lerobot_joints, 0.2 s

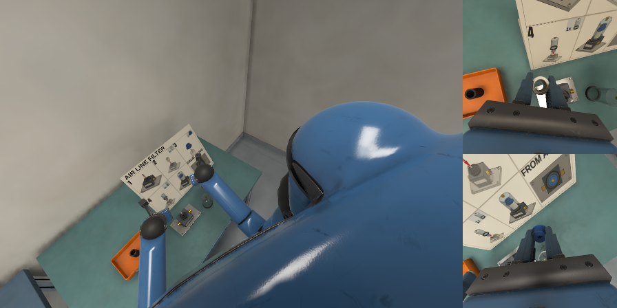R joints -6 -5 113 -6 -82 -160, 499 -194 1009, 45 -5 -89, -24 -97 -6, 23. L joints -30 -6 108 -11 -71 -160, 475 33 987, 53 -9 -84, -18 -98 0, 28. Torso joints 845. Base. Camera 86 -48 1763, 46 -39 -80, -65 -76 0
{"right_j1.pos": -6.0, "right_j2.pos": -4.8, "right_j3.pos": 112.9, "right_j4.pos": -5.8, "right_j5.pos": -81.6, "right_j6.pos": -159.8, "right_grip.pos": 25, "left_j1.pos": -30.3, "left_j2.pos": -5.5, "left_j3.pos": 107.6, "left_j4.pos": -11.4, "left_j5.pos": -71.4, "left_j6.pos": -159.6, "left_grip.pos": 30, "t1.pos": 845.0, "forward.pos": 0.0, "left.pos": 0.0, "turn_left.pos": 0.0}

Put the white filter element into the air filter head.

{"right_j1.pos": -6.0, "right_j2.pos": -4.8, "right_j3.pos": 112.9, "right_j4.pos": -5.8, "right_j5.pos": -81.6, "right_j6.pos": -159.8, "right_grip.pos": 0, "left_j1.pos": -36.1, "left_j2.pos": -5.3, "left_j3.pos": 109.2, "left_j4.pos": -10.8, "left_j5.pos": -72.6, "left_j6.pos": -160.3, "left_grip.pos": 0, "t1.pos": 845.0, "forward.pos": -0.1, "left.pos": 0.0, "turn_left.pos": 0.0}
